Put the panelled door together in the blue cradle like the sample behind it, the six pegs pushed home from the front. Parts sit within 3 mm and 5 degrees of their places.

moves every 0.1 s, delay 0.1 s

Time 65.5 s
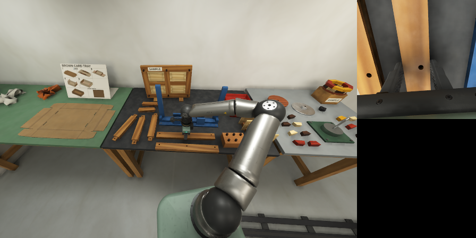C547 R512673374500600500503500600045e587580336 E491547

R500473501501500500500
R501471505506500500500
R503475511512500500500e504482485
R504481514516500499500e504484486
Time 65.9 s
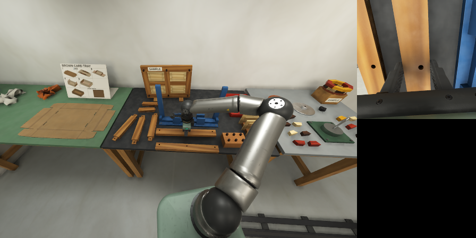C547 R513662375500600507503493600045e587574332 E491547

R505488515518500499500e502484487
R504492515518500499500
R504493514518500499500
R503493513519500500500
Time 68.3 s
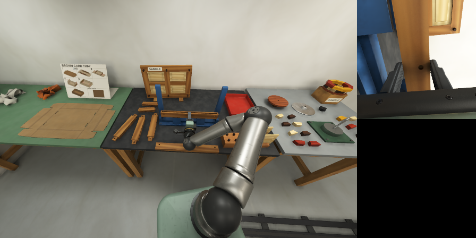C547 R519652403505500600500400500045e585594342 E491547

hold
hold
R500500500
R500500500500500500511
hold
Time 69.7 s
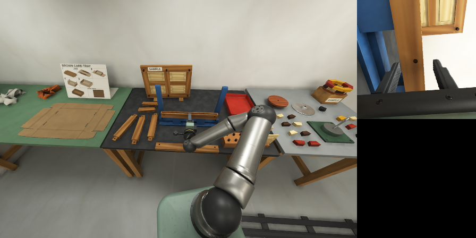C547 R519649397505513599500401513056e588585337 E491547

R500499506482500501500e506475483
R500498505482500501500e504475483
R500499504482500501500e502473483
R501499504482500501500e498474484
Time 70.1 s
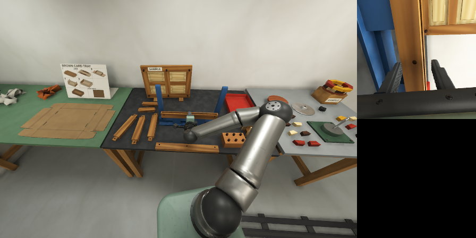C547 R519649399505540592502408540050e589574330 E491547

R501498504482500501500e496475485
R501498504482500501500e494476486
R500498504482500501500e491478489
R500498503482500501500e490480491
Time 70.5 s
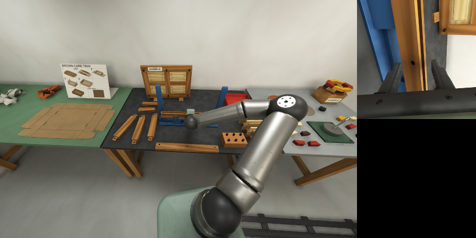C547 R519648401504561579503420561050e588565325 E491547

R500498503482500501500
R501498503482500501500
R501497503482500501500
R500497502481500501500e497504506
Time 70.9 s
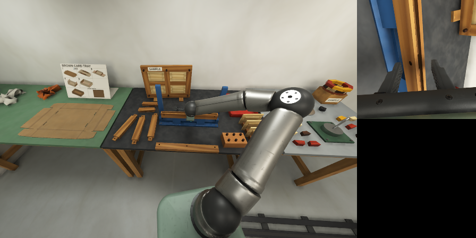C547 R519647402503582557504443582050e583557322 E491547

R500497502481500501500
R500497502482500501500
R500496502482500501500
R500496501482500501500
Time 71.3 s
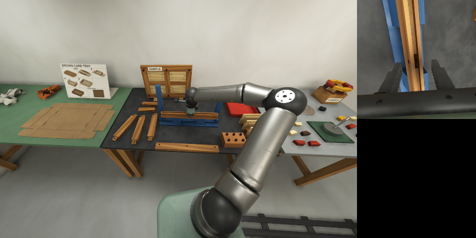C547 R519645404502595532505468595050e582562328 E491547

R500496501482500501500
R500498501483500501500
R500507502486500500500
R500517501491500500500
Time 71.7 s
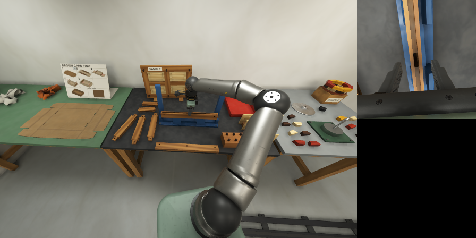C547 R519644404500600506505494600050e578569336 E491547

R500522500496500500500
R501521500499500500500
R500513500
hold
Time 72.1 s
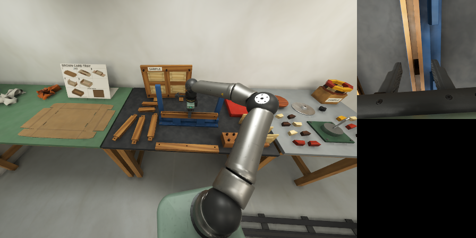C547 R519652404500600500505500600050e578573338 E491547

R500500500
R500500500500500500460
R500500500500500500460
R500500500500500500470
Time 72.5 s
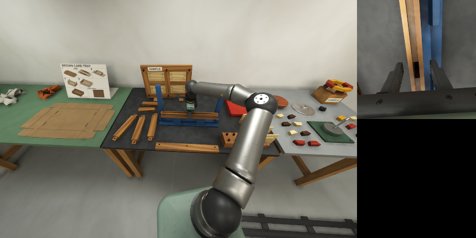C547 R519653404500600500505500600021e578574339 E491547

hold
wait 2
R500497506
R501494512
R501498511
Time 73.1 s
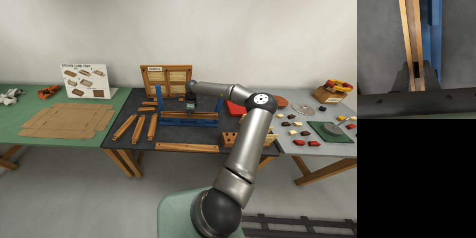C547 R519653405500600500505500600022e577574339 E491547

R501504508
R500510504
R499514501
R500516500
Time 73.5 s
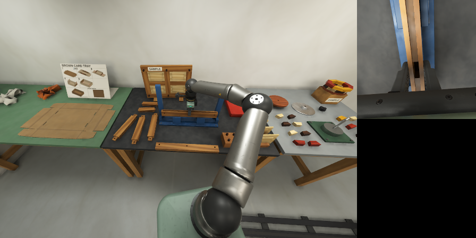C547 R519655409500600500505500600022e576577341 E491547

R500517500
R500515500e503511504
R500512500
R500507500
